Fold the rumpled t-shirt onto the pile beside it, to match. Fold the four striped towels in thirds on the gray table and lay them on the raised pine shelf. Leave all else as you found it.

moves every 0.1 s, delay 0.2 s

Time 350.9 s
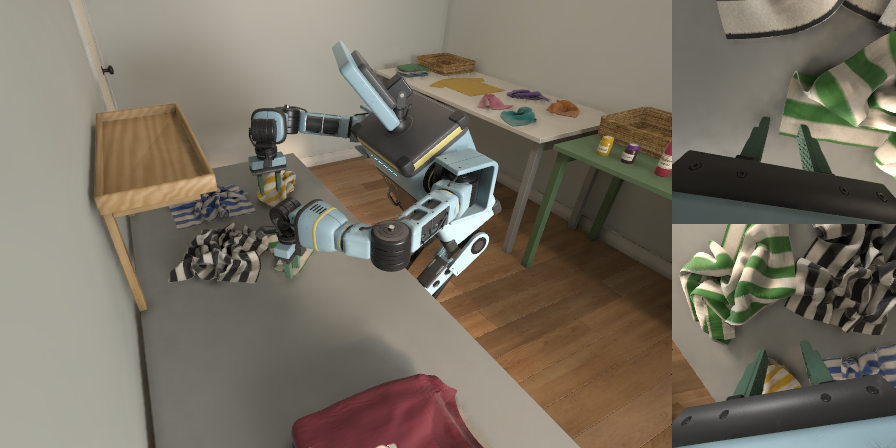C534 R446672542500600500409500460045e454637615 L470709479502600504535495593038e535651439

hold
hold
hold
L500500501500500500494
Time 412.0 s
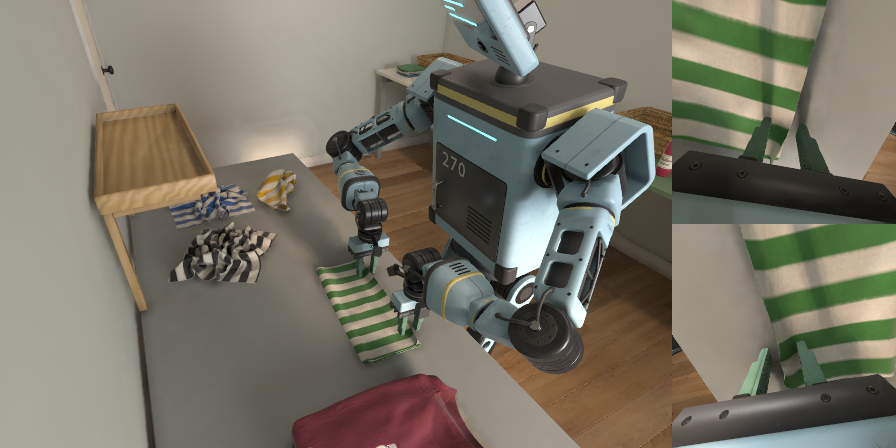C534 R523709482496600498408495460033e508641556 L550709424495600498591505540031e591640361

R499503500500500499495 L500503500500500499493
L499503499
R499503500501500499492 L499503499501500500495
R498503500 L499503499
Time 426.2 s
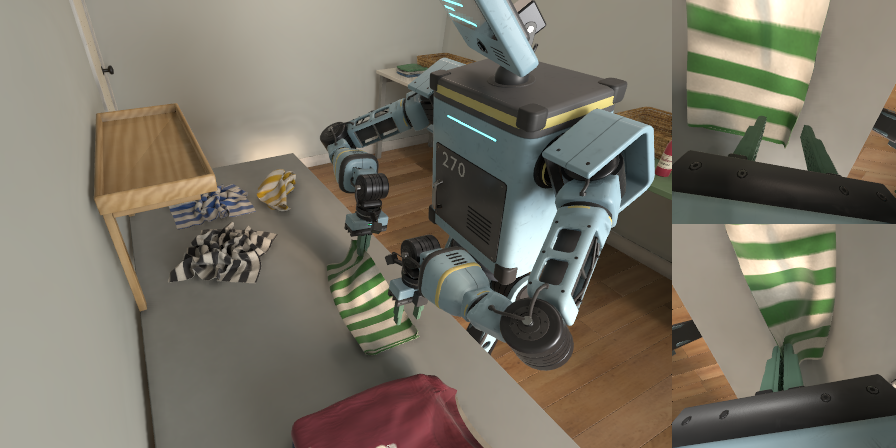C534 R519689479491599496409490459003e503633555 L548703430495600497591505540048e585640364

L500510502500500500500
L500515500
L500518500
L500512500
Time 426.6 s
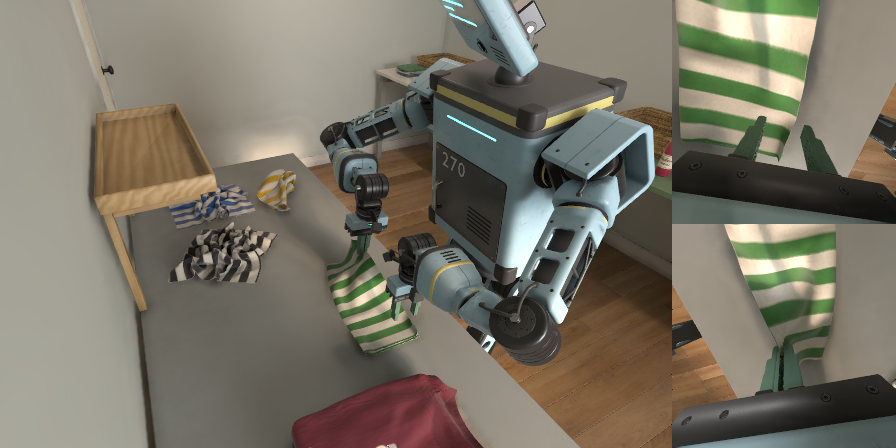C534 R519689479491599496409490459003e503633555 L547706432495600498592505540048e585642366

L499504500
hold
hold
hold
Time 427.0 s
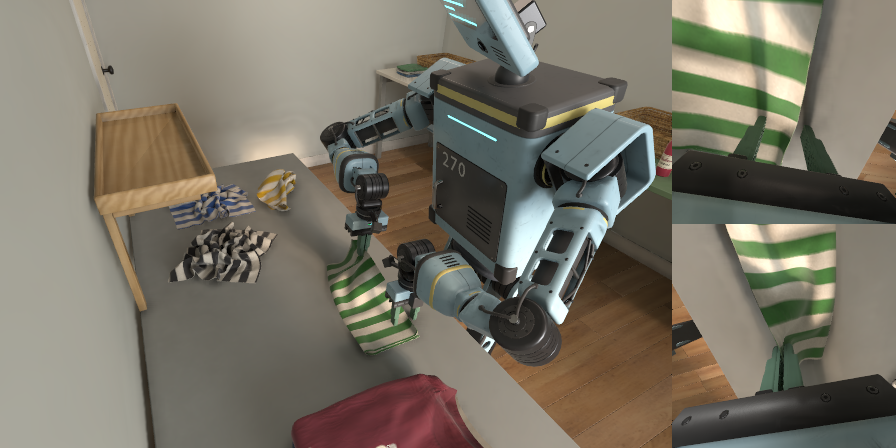C534 R520689479491599496409490459003e503633555 L547710432496600498592505540048e585643367

L499504500500500500492
L498504499500500500485
L497503499
L499504499501500500490
L498504499501500500490
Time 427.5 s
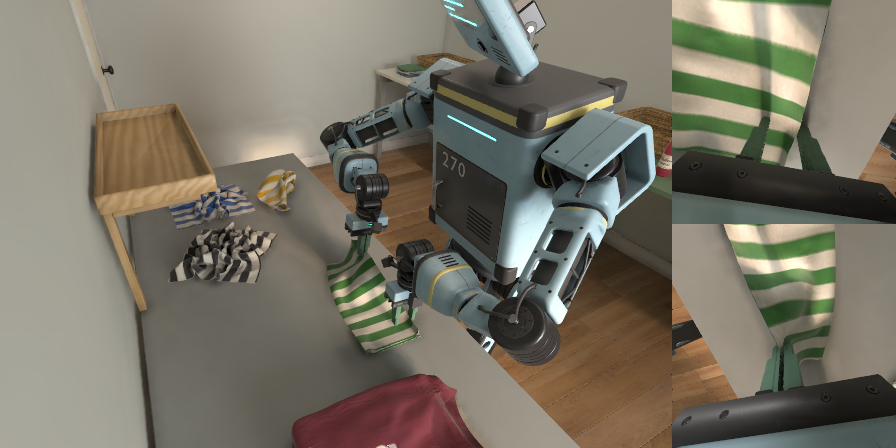C534 R519689479491599496409490459003e503633555 L547710432495600497592505540033e585643367

L499504499500500499494
L498504498
L498504498500500499492
L498504498
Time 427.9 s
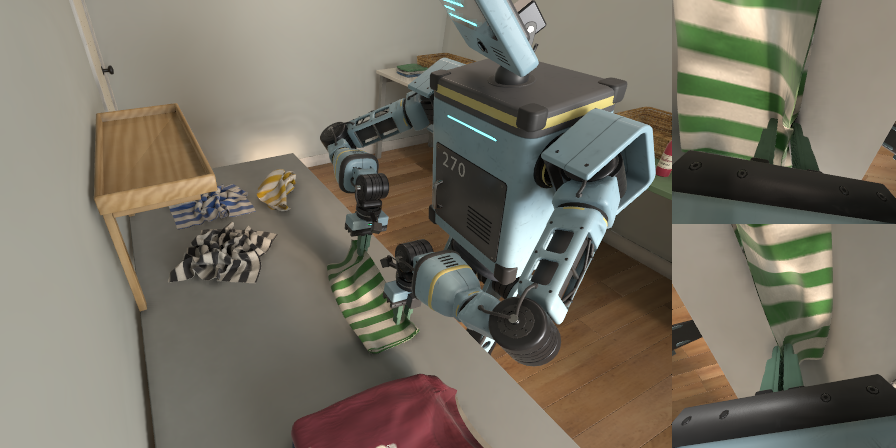C534 R520689479491599496409490459003e503633555 L546709432495600498591505540018e585643367

L499504498500500499496
L498504498
hold
L499504498500500500500
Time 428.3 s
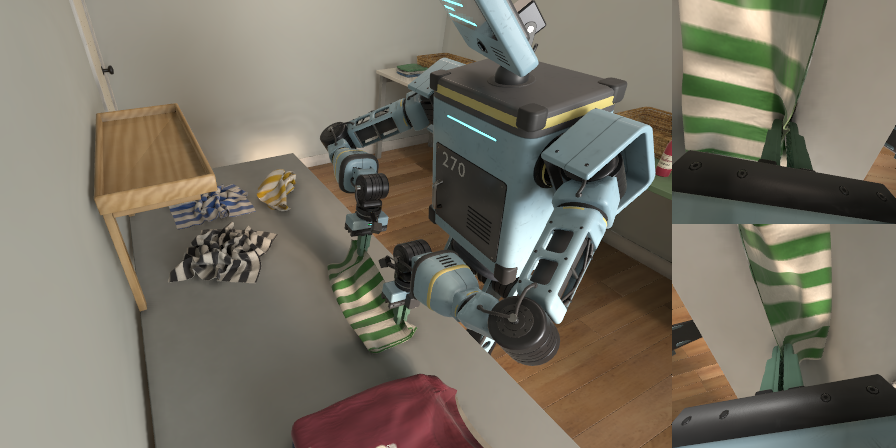C534 R520689479491599496409490459003e503633555 L545709431495600498592505540009e585642367

hold
hold
hold
L500504499
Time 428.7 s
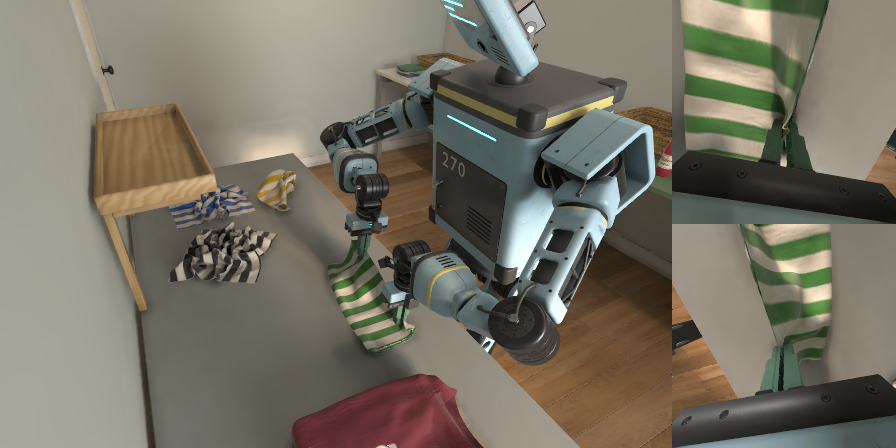C534 R520689479491599496409490459003e503633555 L544709431495600498592505540008e585642367

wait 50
R499499500499501501500 L499491497499500501500
R498498500 L498478496499500502500
R498496500499500501500 L496470495499500502495
R498494500499500502500 L495468495498500502500e493483493
R498493500499500502500 L495468495498500503500e493483494
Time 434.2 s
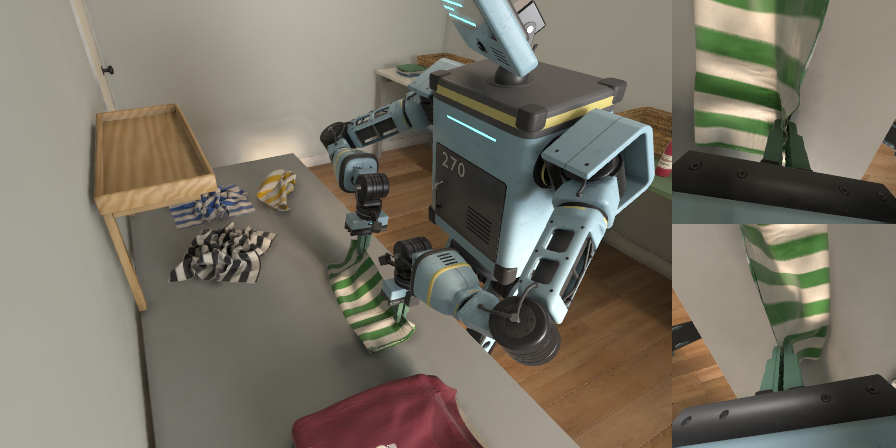C534 R519688479490599495409489460003e503633555 L544703430493600497591507540005e584639365

R497492500499500502500 L494469496499500503500e494484494
R495491499499500502500 L492470496499500503500
R493488498498500504500 L490469495498500504500
R491484496498500504500 L490470494498500505500
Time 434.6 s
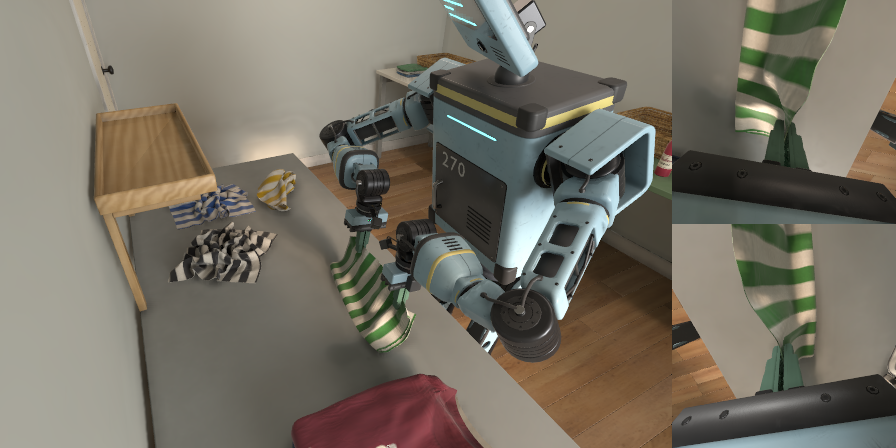C534 R518685479487599494409485460003e502631556 L541690428489599495591512540003e581632362

R489481495498500504500 L488470493498500505500
R486478495498500504500 L486470493498500505500
R483475494498500505500 L484471492498500504500
R482472493499500505500 L482471492498500505500
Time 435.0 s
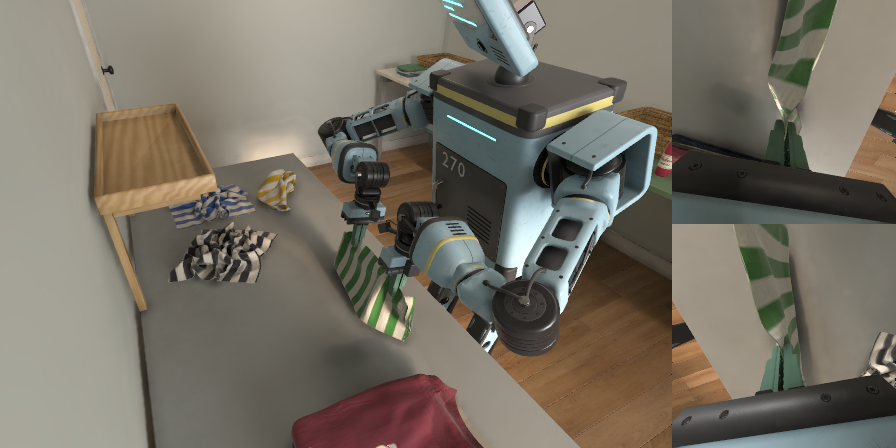C534 R514677477481598491411479461003e501627555 L536676425482598492590520539003e579626360

R481470492499500505500e492481494 L481471491497500505500
R479467491498500504500e492479495 L480471491498500505500
R479468491498501504500e493481496 L481473492498500504500
R487480495 L488483495499500503500
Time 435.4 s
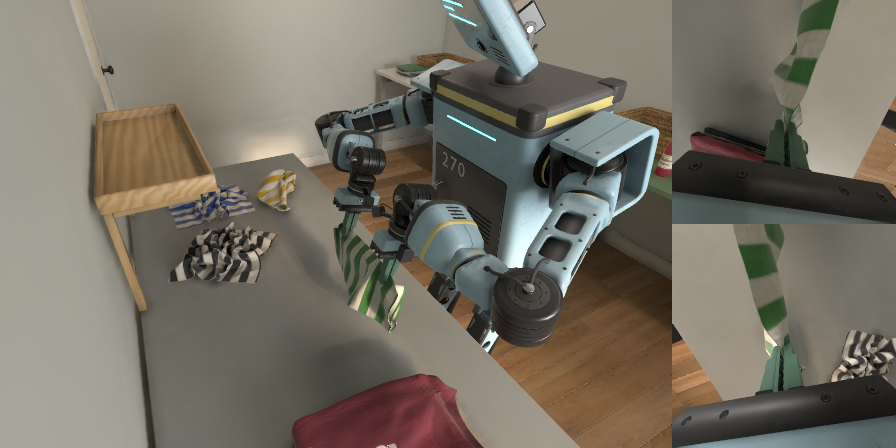C534 R506665474474596488412472461003e497619553 L529663422475596489588527538003e576618360

R495493498
L500500500
L500500500
hold
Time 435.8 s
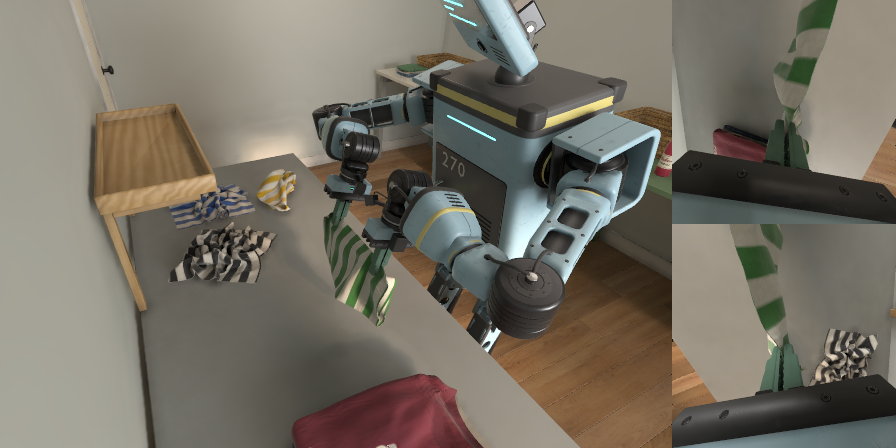C534 R501657472472595487413469462003e496617552 L525657420472595488587531538003e575616359

R500500500
hold
hold
hold
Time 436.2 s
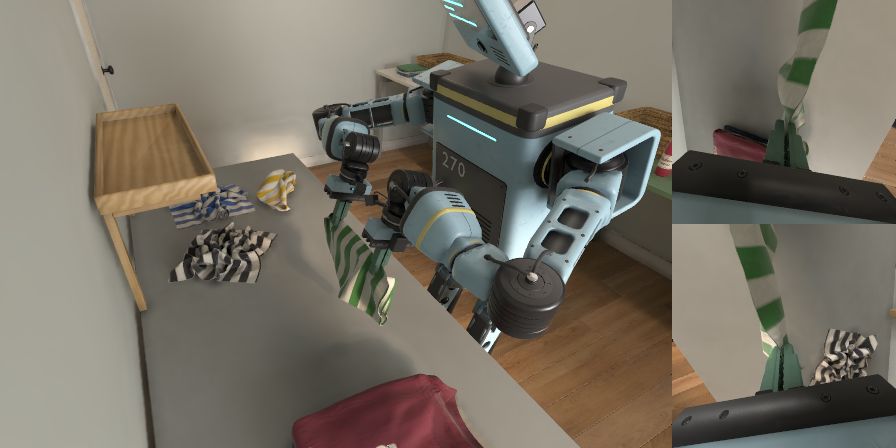C534 R501657472472595487413469462003e496617552 L524657420472595488587531538003e575616359

hold
hold
hold
hold
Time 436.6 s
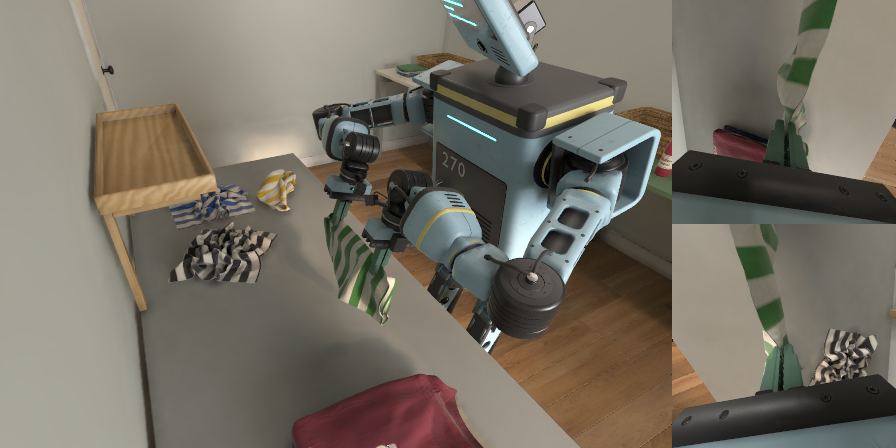C534 R501657472472595487413469462003e496617552 L525657420472595488587531538003e575616359

hold
hold
hold
hold
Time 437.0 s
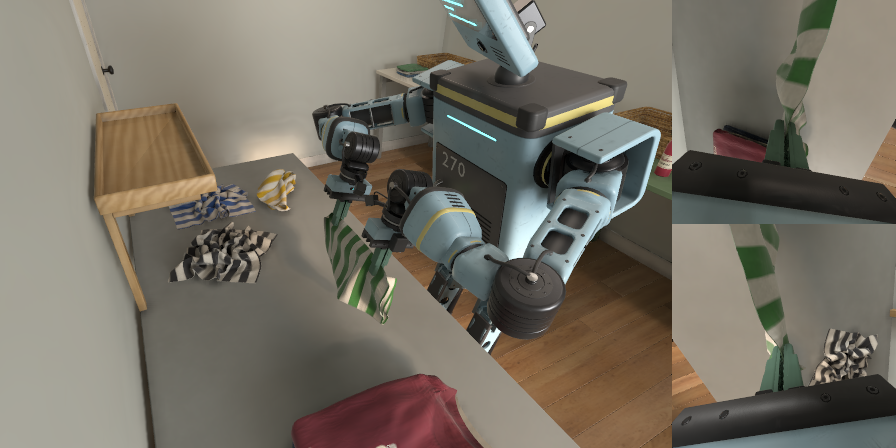C534 R501657472472595487413469462003e496617552 L525657420472595488587531538003e575616359

hold
hold
hold
hold
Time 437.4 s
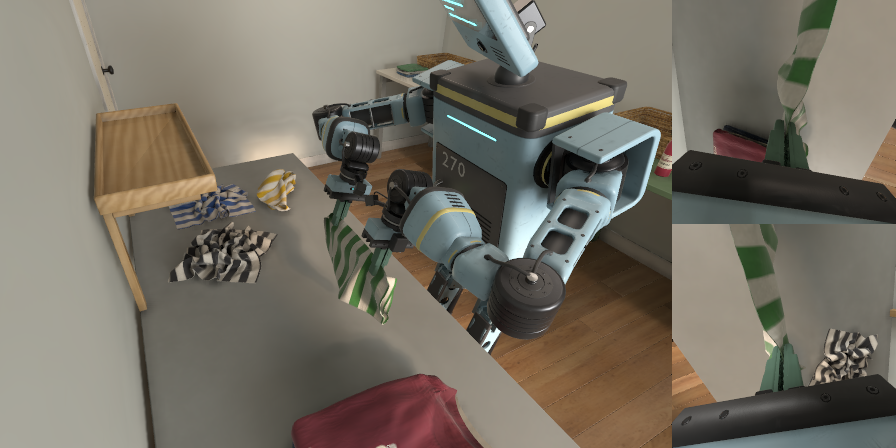C534 R501657472472595487413469462003e496617552 L525657420472595488587531538003e575616359

hold
hold
hold
hold
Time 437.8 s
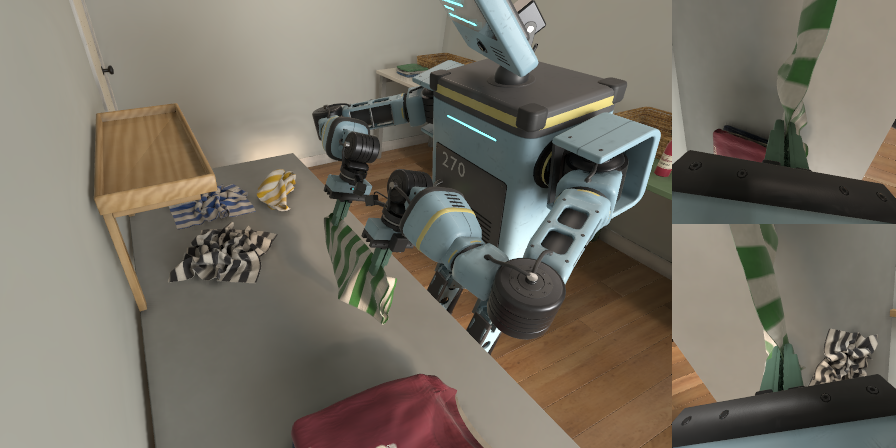C534 R501657472472595487413469462003e496617552 L525657420472595488587531538003e575616359

hold
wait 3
R495483495499499503500 L495483494498500503500
R489466490498499505500 L490466488497500505500
R487458487498500506500 L487458485497500506500
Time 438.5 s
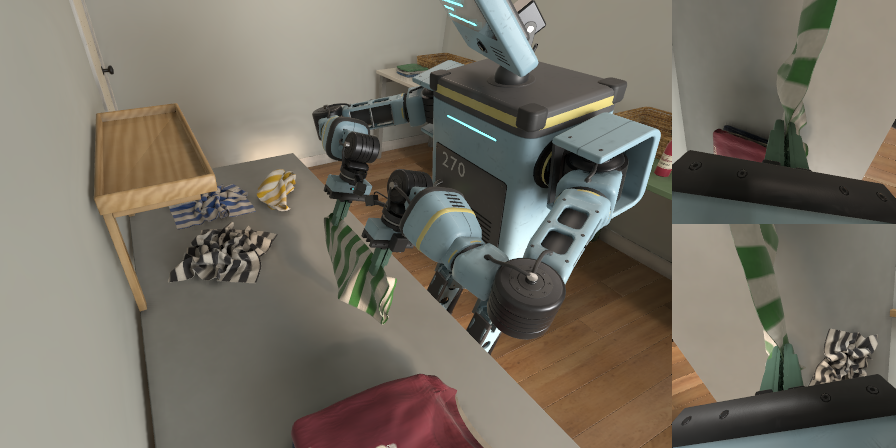C534 R501657472472595487413469462003e496616552 L524657420472595488587531538003e575615359

R488460487498500506500 L487460485497499506500
R487460488497500507500e495474489 L487460486497499506500e501472495
R487460489497500507500e496466493 L487461488497500506500e503464494
R487461490497500506500e497468493 L487461489497500507500e503467495
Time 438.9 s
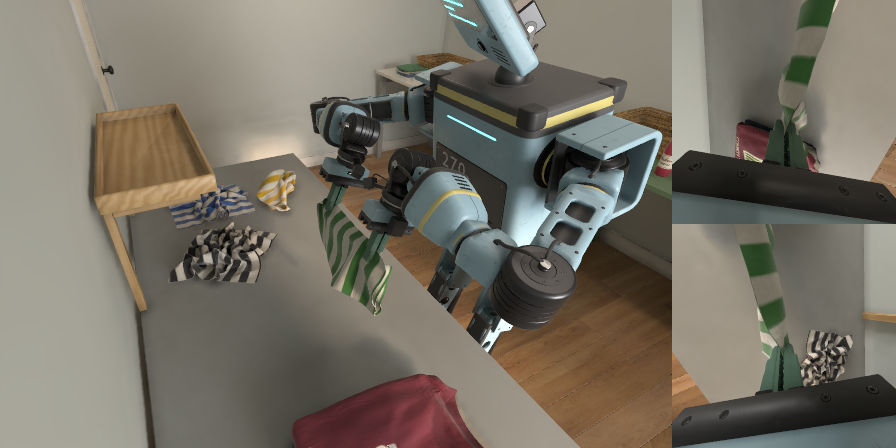C534 R496639466463592483416460463003e494606546 L519639414463592483584540537003e575604357

R486462490498500506500e498475493 L487462489498500507500
R486463491498500506500e499480493 L487463490498500506500
R486462492497500507500e501473497 L486461491497500506500
R485464494497500507500e502469500 L485463493497500506500
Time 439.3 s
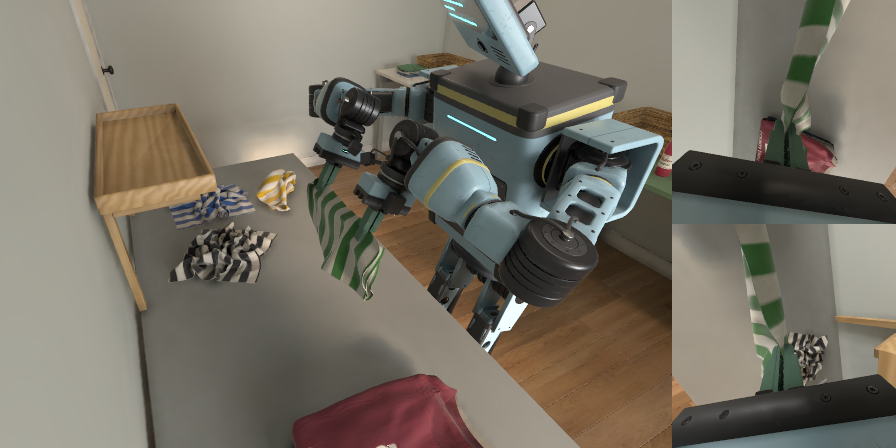C534 R490623462455587480420451464003e493594543 L514623409455587480580549535003e576592356

R485464494498500507500e502473499 L485464494497500507500
R485464494498500507500 L485464494497500507500
R485463493497500507500 L485463493497499507500
R485464494497500507500 L486464494497500507500
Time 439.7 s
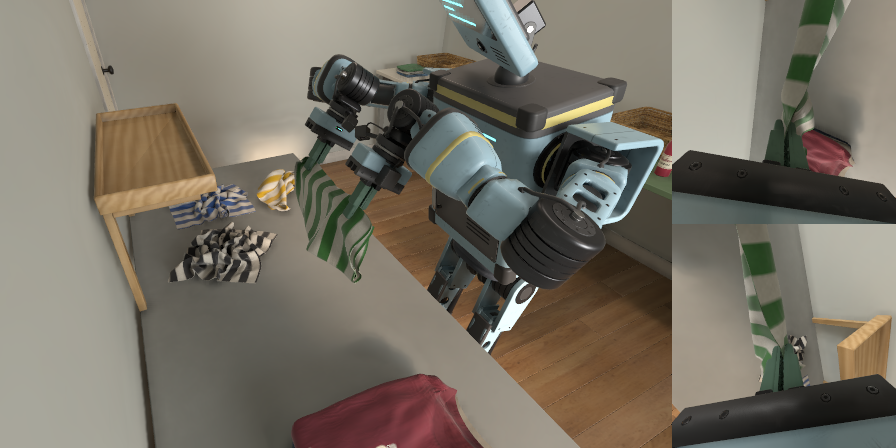C534 R484607459447582477426442466003e494583542 L507607406447582477575558533003e575585357

R485465494497500507500 L486465494497500507500
R486465494497500507500 L486466494497500507500
R486466494497500507500 L485466494497500507500
R485466494497500507500 L486465494497500507500
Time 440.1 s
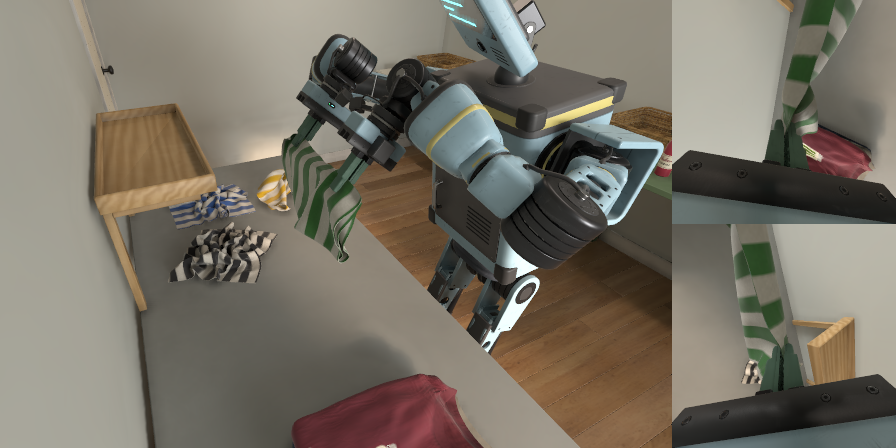C534 R478591456440575473432434469003e495576541 L501591403440575473569566531003e574578359

R485467494497500506500 L486466494497500507500
R486467494497500507500 L486467494497500507500
R487469494497500507500 L487470495497500506500e501485506
R492481496 L492481497498500504500
